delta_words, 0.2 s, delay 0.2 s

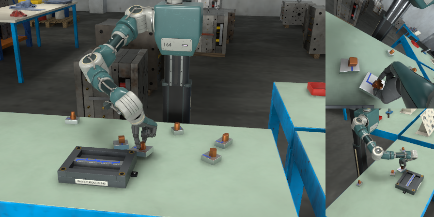R -75 646 1262, -1 100 1, 47 0 88, 11, tips 15 28 124, 15 64 126, 6 44 68, -10 41 60, -21 40 54. Base. Camera 698, 0 37 93, 100 -1 0

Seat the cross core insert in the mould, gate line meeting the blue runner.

R right 1 up 47 tipaway 0 close 11t505538481i509457476m500500496r500500497l500501498 B500500500
